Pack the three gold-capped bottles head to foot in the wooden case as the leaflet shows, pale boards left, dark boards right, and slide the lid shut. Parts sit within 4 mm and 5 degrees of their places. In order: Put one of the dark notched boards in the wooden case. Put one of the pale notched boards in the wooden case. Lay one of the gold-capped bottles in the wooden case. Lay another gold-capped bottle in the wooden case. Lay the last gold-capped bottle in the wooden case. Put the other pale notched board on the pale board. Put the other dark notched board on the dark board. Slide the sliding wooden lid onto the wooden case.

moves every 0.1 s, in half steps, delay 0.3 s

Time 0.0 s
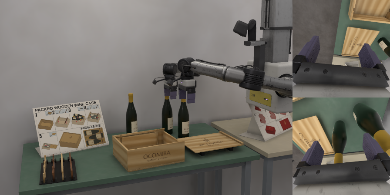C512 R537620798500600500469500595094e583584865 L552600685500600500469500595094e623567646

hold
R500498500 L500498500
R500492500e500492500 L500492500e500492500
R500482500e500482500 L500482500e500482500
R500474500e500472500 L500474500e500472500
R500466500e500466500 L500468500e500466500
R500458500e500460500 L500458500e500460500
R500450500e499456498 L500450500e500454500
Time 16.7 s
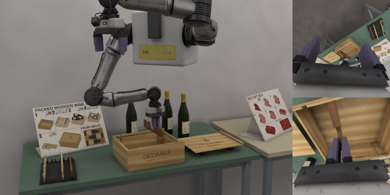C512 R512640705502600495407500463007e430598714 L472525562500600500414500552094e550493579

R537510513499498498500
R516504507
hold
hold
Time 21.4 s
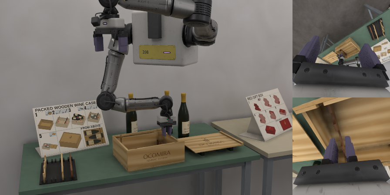C512 R525653710500600500405500468020e444604717 L472525562500600500414500552094e551492579

R387490469500534500540e407446537
R387492469500534500540e412440539
R385496470501534502533e418438538
R385498470501534502500e427436537
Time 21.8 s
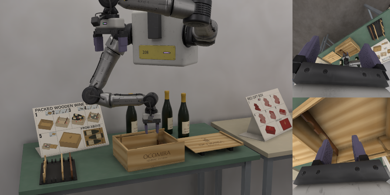C512 R503648704500600500400500490052e424596722 L472525562500600500414500552094e551493579

R385498470500536500500e434434539
R385500470498536501500e440434539
R388504471498534501500e449438535
R388506471500534500500e456442530
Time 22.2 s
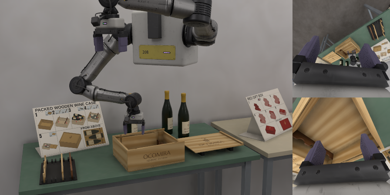C512 R483647699500600501401500512084e407584730 L472525562500600500414500552094e551492579

R385508470500534500500e463446527
R385510470500534500500e470450522
R388512471500534500500e477456518
R388516471500534500500e481464512
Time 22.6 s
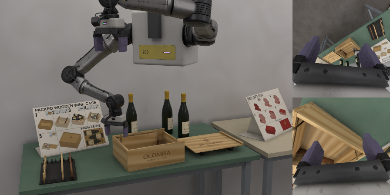C512 R457647692500600500408500539094e396571737 L472525562500600500414500552094e551493579

R388518471501534502500
R387518469500534500500
R389520468498534501500
R388524471498534501500
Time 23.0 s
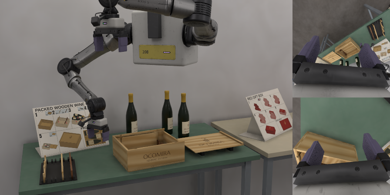C512 R433650686500600500420500560094e390561741 L472525562500600500414500552094e551492579

R390526472500532500500
R390526470500532500500
R391528470501532502500
R392532471501534502500
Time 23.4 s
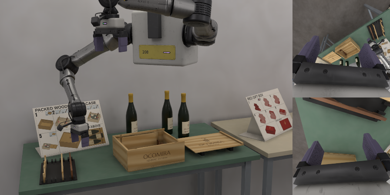C512 R410654679500600500437500578094e388558741 L472525562500600500414500552094e551492579

R397530474498532501500e505516457
R410528478498528501500
R428522481501520502500
R454518486501514502500
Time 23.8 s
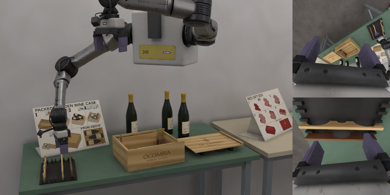C512 R387660673500600500458500591094e389561735 L472525562500600500414500552094e551492579

R474510493500508500500
hold
hold
R502500499501500502500
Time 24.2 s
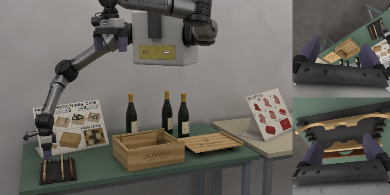C512 R373665669500600500472500596094e391564727 L472525562500600500414500552094e551492579

hold
R500500500
R500504500
R500512500
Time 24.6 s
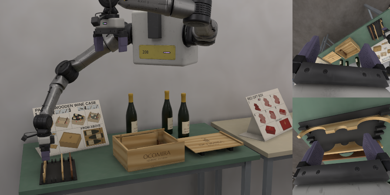C512 R371666669500600500474500597094e391565726 L472525562500600500414500552094e551492579

R498522501
R499534503
R499540503
R500540500
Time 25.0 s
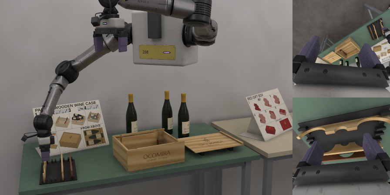C512 R370667669500600500474500597094e392565726 L472525562500600500414500552094e551492579

R498532501
R498520501
R500510500
hold
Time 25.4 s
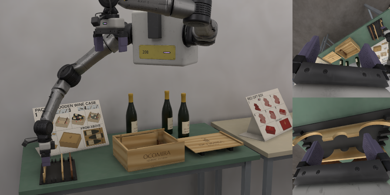C512 R370673669500600500474500597094e395571722 L472525562500600500414500552094e551492579

hold
R500500500500500500460
R500500500500500500460
R500500500500500500460
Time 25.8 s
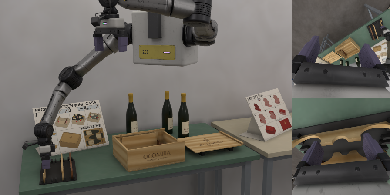C512 R370677669500600500474500597094e397573720 L472525562500600500414500552094e551492579

R500500500500500500460
R498500501500500500490
R500500500500500500490
R500500500500500500490
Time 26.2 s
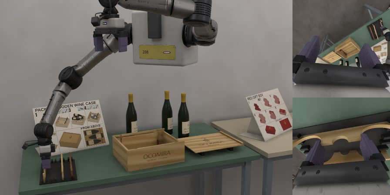C512 R370677669500600500474500597082e397573720 L472525562500600500414500552094e551492579

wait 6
R500488500
R500470500
R498444501
R500422500
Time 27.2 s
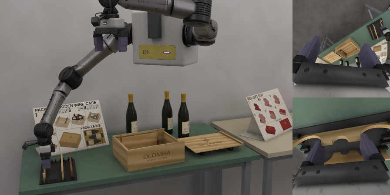C512 R370677669500600500474500597082e397573720 L472525562500600500414500552094e551492579

R500402500e458434547
R504392500e461430548
R519398505e470438548
R539410513499498498500e477444552
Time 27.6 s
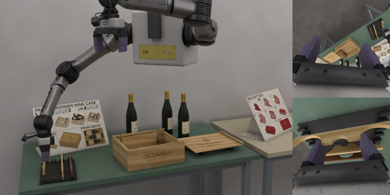C512 R370667669500600500474500597082e392566726 L472525562500600500414500552094e551492579

R564430520
R584446527499496498500
R603462533499496498500
R608472535499496498500
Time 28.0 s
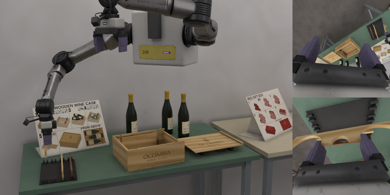C512 R375644671499600499473500596082e385553737 L472525562500600500414500552094e551493579

R613478535499496498500
R613482535499496498500
R613486535497496499500
R613492535497496499500
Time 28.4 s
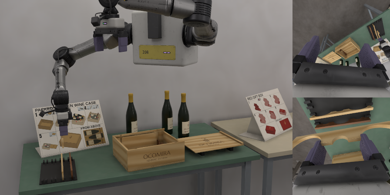C512 R396636678500600499471501596082e384547746 L472525562500600500414500552094e551493579

R613498535499496498500
R615502535499496498500e511530496
R613506535499496498500e513538490
R613512535497496499500
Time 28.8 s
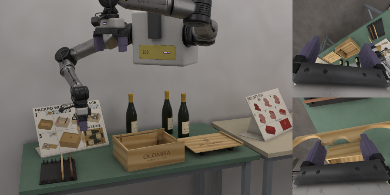C512 R416634684500600497468503595082e386548750 L472525562500600500414500552094e551493579

R613518535497496499500
R610522534497496499500
R608526535499496498500
R608530535499496498500
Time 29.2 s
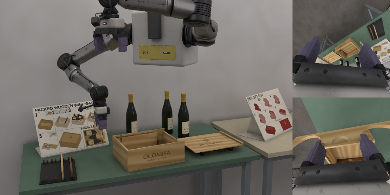C512 R443635693501600496466504594082e389556749 L472525562500600500414500552094e550493579

R598530530e551568487
R583528525498498501500e547556488
R559520518
R537514513499498498500
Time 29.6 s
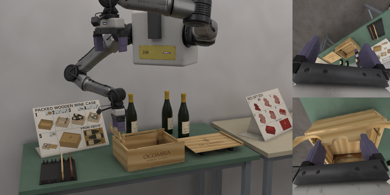C512 R465641700502600495463505593082e398571748 L472525562500600500414500552094e550493579

R515508505
hold
hold
hold
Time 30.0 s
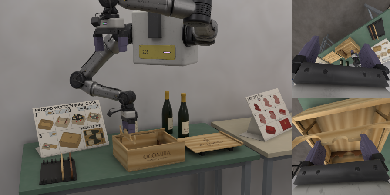C512 R476645703502600494462506592082e406580746 L472525562500600500414500552094e551492579

R500504500
R500510500
R500516500
R499520503
R499520503
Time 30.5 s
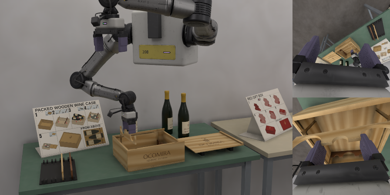C512 R476646703503600494462506592082e406581746 L472525562500600500414500552094e551492579

R499516503503498501500
R498514501505500502500
R500514500505500502500
R500514500505500502500
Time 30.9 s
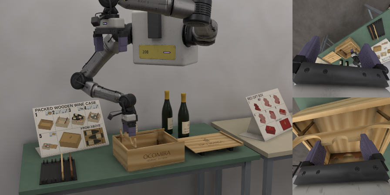C512 R476650704503600494462506592082e407581746 L472525562500600500414500552094e551492579

R502514499505500502500
R501518497505500502500
R501526497
R501540497e508510488
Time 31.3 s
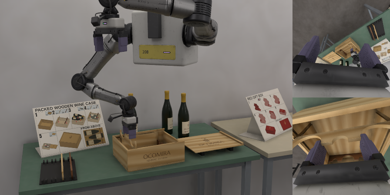C512 R476652704501600498461502592082e408583745 L472525562500600500414500552094e551492579

R499554498e510514487
R499564498e515516490
R501568502e521518494
R501562502e521518494
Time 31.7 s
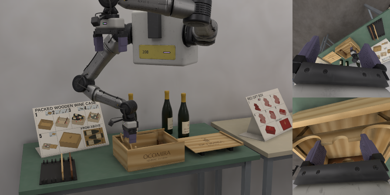C512 R476659703500600500462500592082e410585743 L472525562500600500414500552094e551492579

R500554500e519516493
R500538500
R500522500
hold
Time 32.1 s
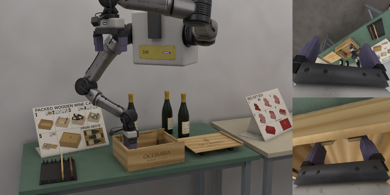C512 R476671703500600500461500592082e414589741 L472525562500600500414500552094e551492579

hold
R500502500500500500510
hold
hold
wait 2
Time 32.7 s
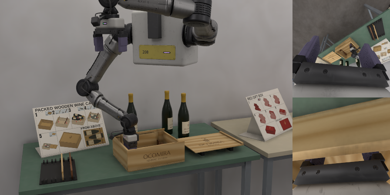C512 R476677703500600500461500592082e416590741 L472525562500600500414500552094e551492579

hold
R500498500
R500486500
R500472500
R500450500
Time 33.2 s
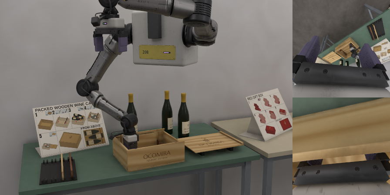C512 R476677703500600500461500592092e416590741 L472525562500600500414500552094e551493579

R498428501
R498410507503500497500e467472509
R497404514506498493500e462466508
R498408527511494489500e460460513
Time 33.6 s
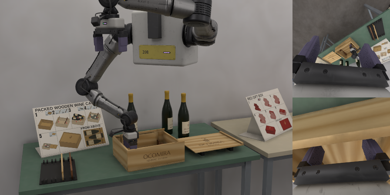C512 R476671703500600500462500592092e414589742 L472525562500600500414500552094e551492579

R495418543516492485500e461456520
R495430558520490479500e458450525
R494438567524488473500
R495448571526486473500
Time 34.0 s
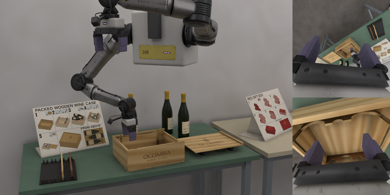C512 R476652706504600504460498592092e407582744 L472525562500600500414500552094e551492579

R494456571526486473500
R494464571526488473500
R492468572527488470500
R493476569525488471500
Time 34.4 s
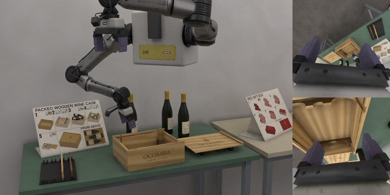C512 R475639719520596520451492587092e399571750 L472525562500600500414500552094e551493579

R493482569526488473500
R494488571526486473500
R491494570526486473500
R488500569526488473500
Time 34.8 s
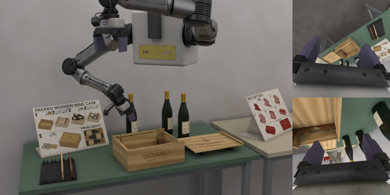C512 R473633732534587537443487581092e393561756 L472525562500600500414500552094e551493579

R491506570526488473500
R491514570526486473500
R491520570526486473500
R490526568526488473500e508522488
